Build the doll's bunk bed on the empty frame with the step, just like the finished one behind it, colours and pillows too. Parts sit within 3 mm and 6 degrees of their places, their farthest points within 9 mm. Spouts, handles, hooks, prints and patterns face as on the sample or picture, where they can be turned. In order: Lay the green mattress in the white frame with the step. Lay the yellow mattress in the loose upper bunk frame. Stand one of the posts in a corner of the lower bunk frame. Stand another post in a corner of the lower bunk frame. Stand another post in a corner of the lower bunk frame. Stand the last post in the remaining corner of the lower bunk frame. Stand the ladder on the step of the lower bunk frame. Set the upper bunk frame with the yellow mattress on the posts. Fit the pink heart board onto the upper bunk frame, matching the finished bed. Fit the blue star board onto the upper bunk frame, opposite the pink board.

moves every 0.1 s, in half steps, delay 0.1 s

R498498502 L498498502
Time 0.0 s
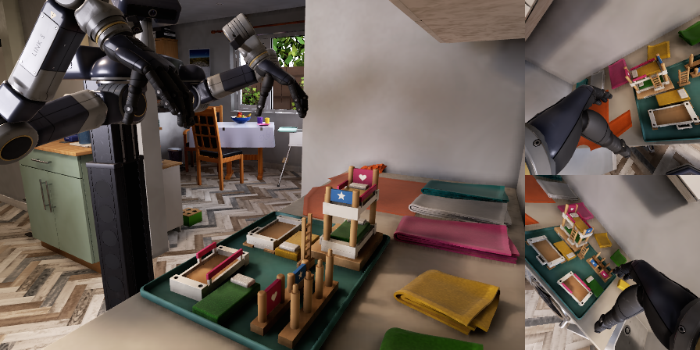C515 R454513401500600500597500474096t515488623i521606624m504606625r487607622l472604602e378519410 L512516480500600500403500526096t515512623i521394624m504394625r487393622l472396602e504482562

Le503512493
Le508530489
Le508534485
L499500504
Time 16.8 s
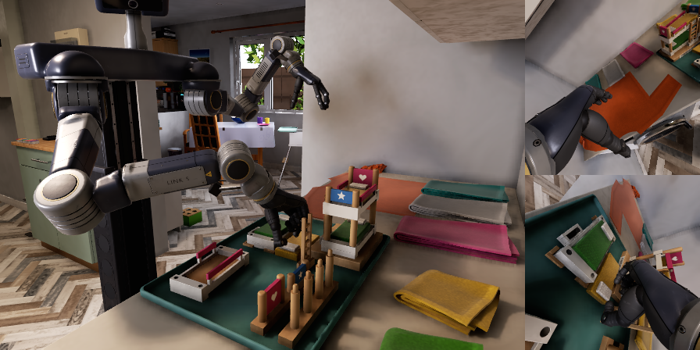C515 R516583426532593479556500583023t517520607i517573608m506543574r490540566l479539560e414549396 L540515558500600500416500555096t515512623i521394624m504394625r487393622l472396602e482520611

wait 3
R498498500
hold
hold
R498502500t500505500i500495500
R496508501
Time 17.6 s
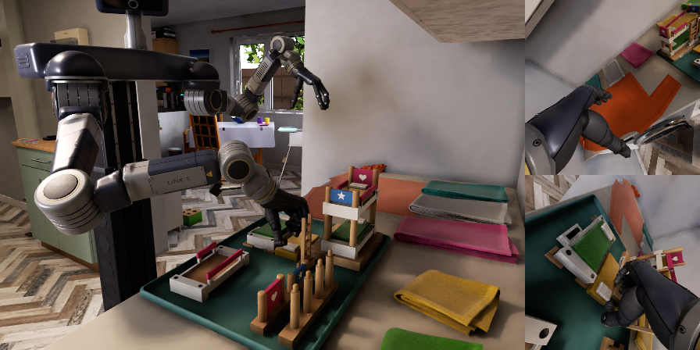C515 R516583426531593479556500583023t517520607i517573608m506543574r490540566l479539560e414549396 L540516558500600500416500555096t515512623i521394624m504394625r487393622l472396602e482520611

R496516501i501494500
R496518501t501502500i501494500
R496516501i501494500
R496510501t501502500i501494500
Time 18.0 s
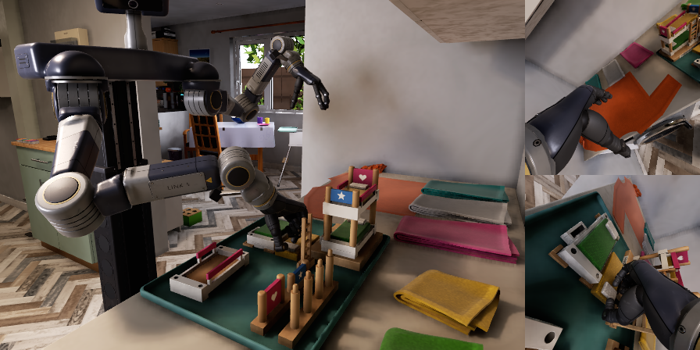C515 R516587426531593479556500583014t517526607i518565608m506543574r490540566l479539560e414550397 L540515558500600500416500555096t515512623i521394624m504394625r487393622l472396602e482520611

R498506498t500501500i500499500
Rt500501499i500498498m500500499r500500499
Rt500504498i500495497m500500497r500500497l500500498
Ri501494497l501500497
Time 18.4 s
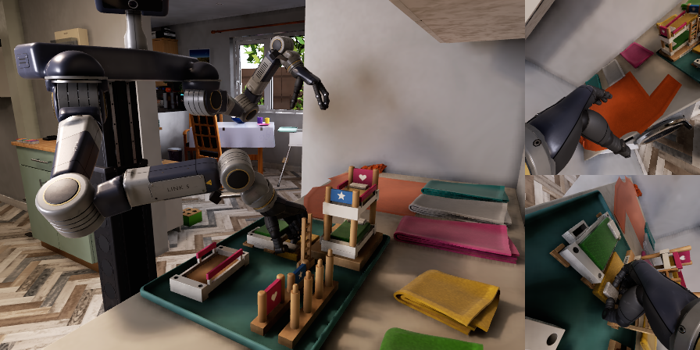C515 R516588426531593479556500583012t517526606i518564608m506543574r490540566l479539559e413551397 L540515558500600500416500555096t515512623i521394624m504394625r487393622l472396602e482520611

Ri501494498m500500497r500500497 L498498498
Rm500500497r500500497l501501497
R498502500m500500497r500500497
Rm500500497r500500497l500500498
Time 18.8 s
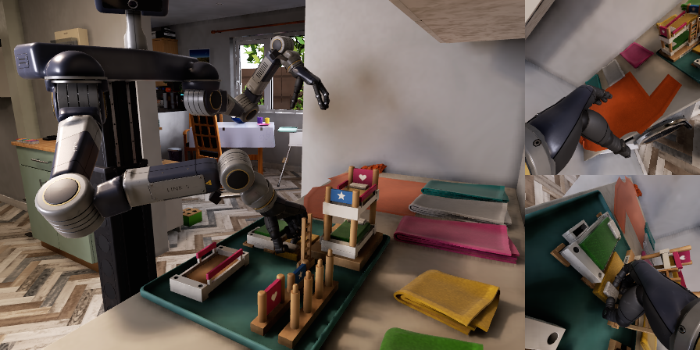C515 R516588426531593479556500583011t517527606i518564608m506543569r490540561l479539555e413551397 L540515558500600500416500555096t515512623i521394624m504394625r487393622l472396602e482520611

R498500500m500500497r500500497l500500498
R498490500
R496476501m500500497r500501498l500501498
R492456503500506498500
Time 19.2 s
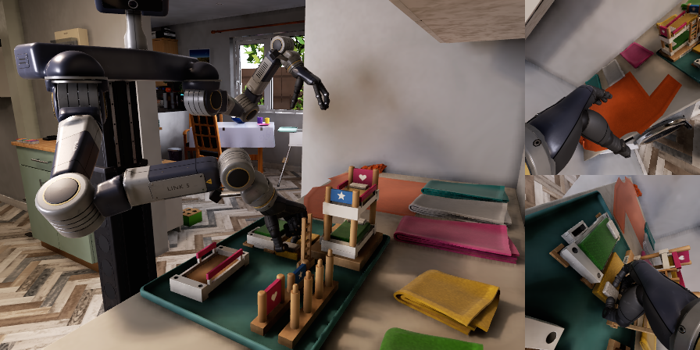C515 R516586426531593479556500583011t518528606i518564608m506543566r491540558l479540553e414551397 L541516558500600500416500555096t515512623i521394624m504394625r487393622l472396602e482520611

R489444506500514500500e500478486
R485452510500524500500m500501499r499501499l500501499e498482488
R480470515500532500500e495494495
R480480515500536500500
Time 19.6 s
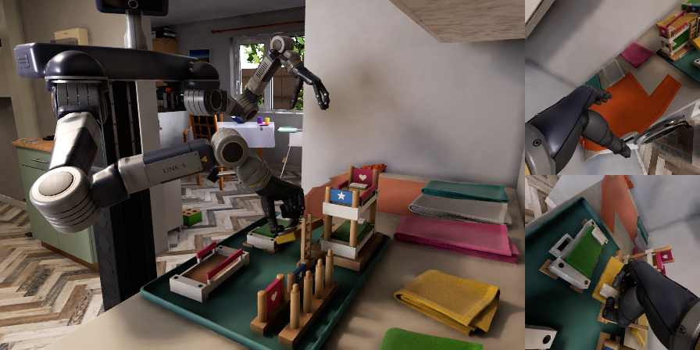C515 R513576428528593475567500574012t518528606i518564608m506544564r490541557l478541552e413547395 L540515558500600500416500555096t515512623i521394624m504394625r487393622l472396602e482520611

R482484513500538500500m500501499r500501499l500501499
R482488515500538500500
R480490515502536500500
R480490515502536500500
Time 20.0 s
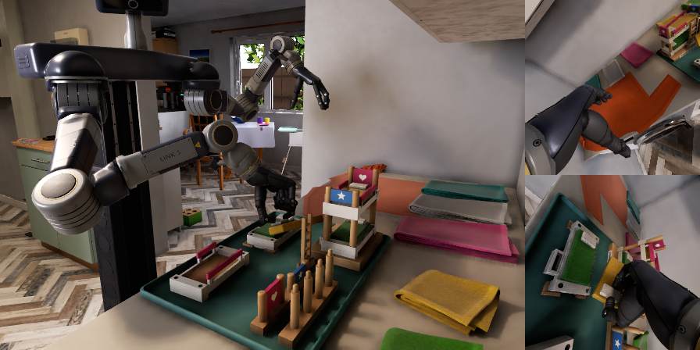C515 R509573431520593468585500552012t518528606i518564608m506545563r490542556l478542551e413548396 L540515558500600500416500555096t515512623i521394624m504394625r487393622l472396602e482520611

R480492515500538500500
R480492515500538500500
R480492513500538500500
R480494513500538500500
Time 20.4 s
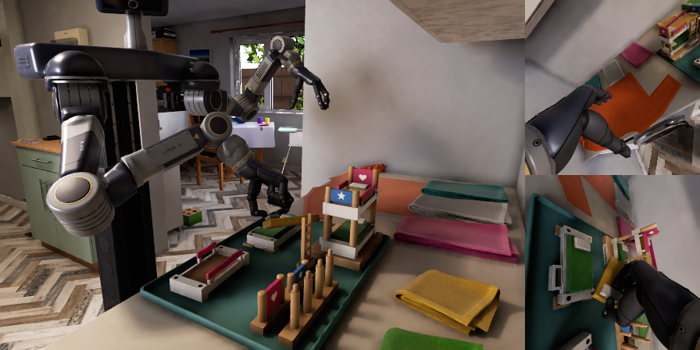C515 R505572434510593464597499526012t518528606i518564608m506545563r490542556l478542551e417551399 L540515558500600500416500555096t515512623i521394624m504394625r487393622l472396602e482520611

R478494516500536500500e533496515
R478494514498536500500
R480494511498536500500
R480494513500536500500
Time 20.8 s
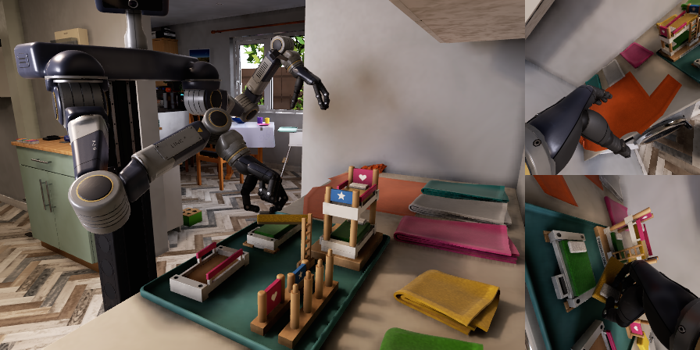C515 R500571437500592462600499498012t518528606i518564608m506545563r490542556l478542551e424551402 L540515558500600500416500555096t515512623i521394624m504394625r487393622l472396602e482520611

R478492512500538502500
R477492510500538502500
R477494510500536500500
R479494507500532500500e534476509
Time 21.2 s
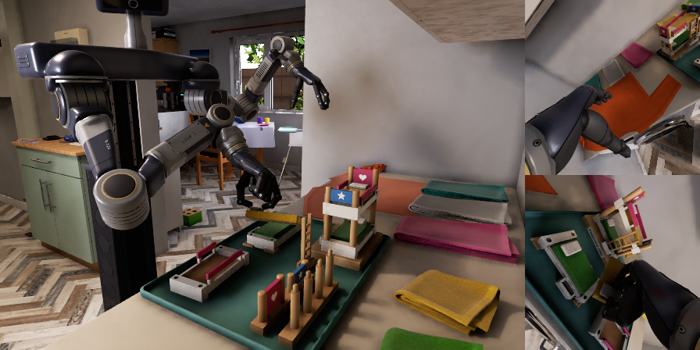C515 R496569440489593464595500469012t518528606i518564608m506545563r490542556l478542551e432551408 L541516558500600500416500555096t515512623i521394624m504394625r487393622l472396602e482520611

R481494507500530500500e542412469
R480494503500532500500e548368456
R475494498500536500500e542366471
R475492496500538500500e535384490
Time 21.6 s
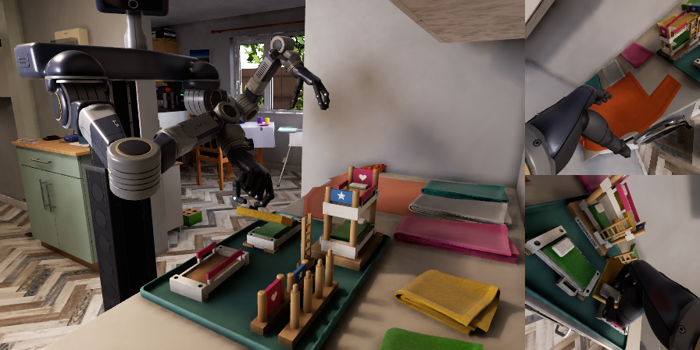C515 R491568441480592467585499447012t518528606i518564608m506545563r490542556l478542551e440535404 L540516558500600500416500555096t515512623i521394624m504394625r487393622l472396602e482520611

R475492496502538500500e524404498
R475492494502536500500e517426505
R478492487502536502500e511440506
R479494483500538502500e507448505 Le500500500
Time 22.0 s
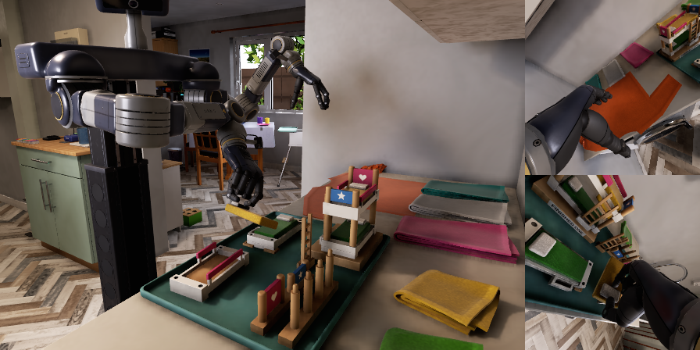C515 R486567440472593475566499425012t518528606i518564608m506545563r490542556l478542551e446513404 L540515558500600500416500555096t515512623i521394624m504394625r487393622l472396602e482520611

R481496481500538500500e505456507
R484496478500536500500e501460504
R486496476500536500500e499460504
R488496474500536500500e496460503
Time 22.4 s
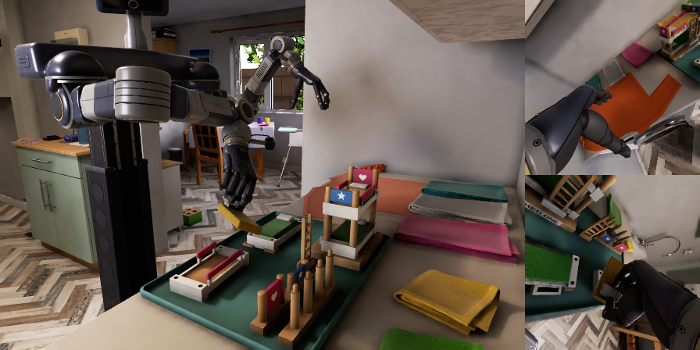C515 R482566435466593484542500409012t518528606i518564608m506545563r490542556l478542551e447503405 L541515558500600500416500555096t515512623i521394624m504394625r487393622l472396602e482520611

R490496473500536500500e497460505
R492498473500538500500e497460507
R492498473500538500500e495460507
R492498473500536500500e495460509
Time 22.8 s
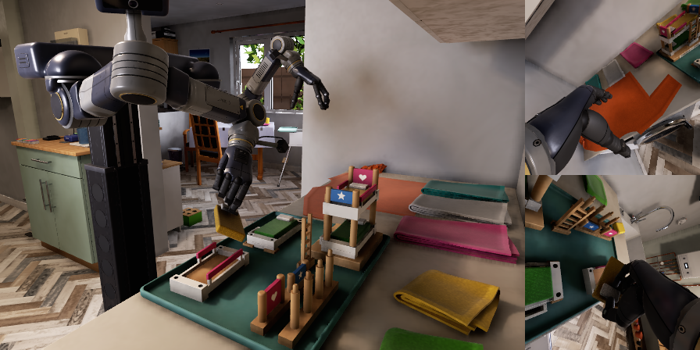C515 R481566430463593494514499401012t518528606i518564608m506545563r490542556l478542551e446494405 L540515558500600500416500555096t515512623i521394624m504394625r487393622l472396602e482520611

R492498473500536500500e498462512
R494500473500536500500e498468512
R494502473500536500500e497484505
R492502473500536500500e495504493
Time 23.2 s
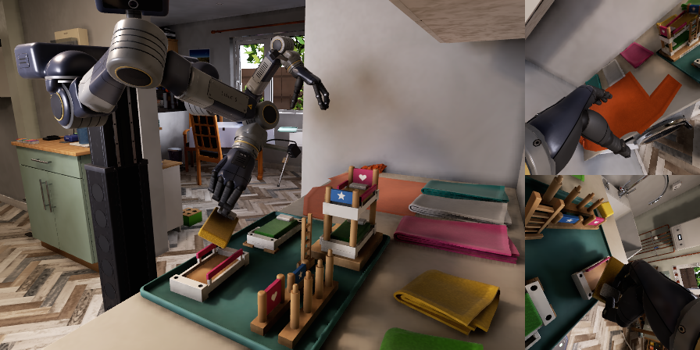C515 R480566424463593505485500401012t518528606i518564608m506545563r490542556l478542551e445486408 L540516558500600500416500555096t515512623i521394624m504394625r487393622l472396602e482520611

R492504473500536500500e494512489
R491512471500536500500
R491524469500534500500
R492528475500526500500
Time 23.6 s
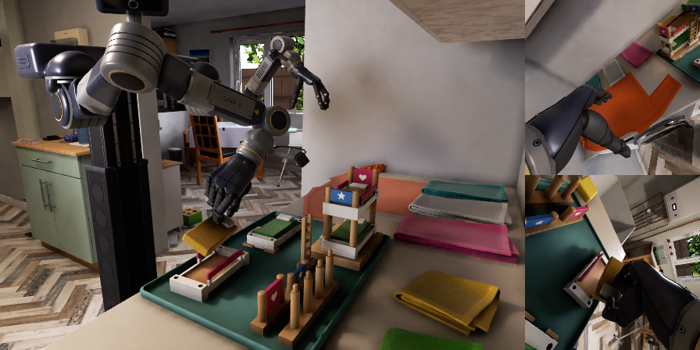C515 R479568419466593515458500409012t518528606i518564608m506545563r490542556l478542551e444487406 L540515558500600500416500555096t515512623i521394624m504394625r487393622l472396602e482520611

R494528487500512500500
R495520495
R496508499500500498500
hold
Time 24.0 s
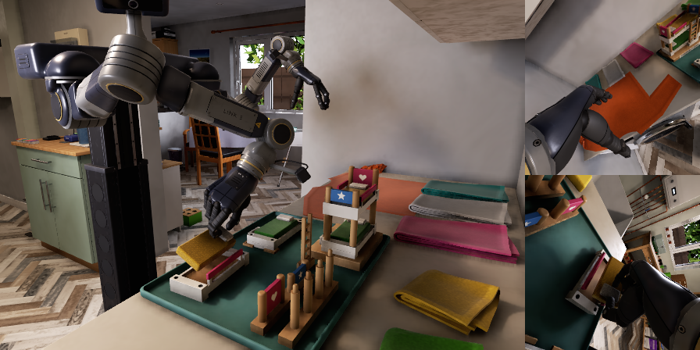C515 R478573416467593519450500413012t518528606i518564608m506545563r490542556l478542551e444492404 L541515558500600500416500555096t515512623i521394624m504394625r487393622l472396602e482520611

hold
hold
R498488500
R500478498
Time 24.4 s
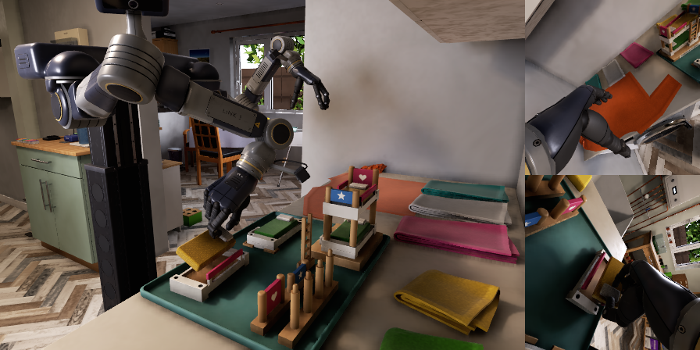C515 R478573416467593519450500413012t518528606i518564608m506545563r490542556l478542551e443492403 L540515558500600500416500555096t515512623i521394624m504394625r487393622l472396602e482520612

R513474490495500495500
R529476479490500489500e506484511
R545486466485500482500e510488515
R558502458482500477500e514500514
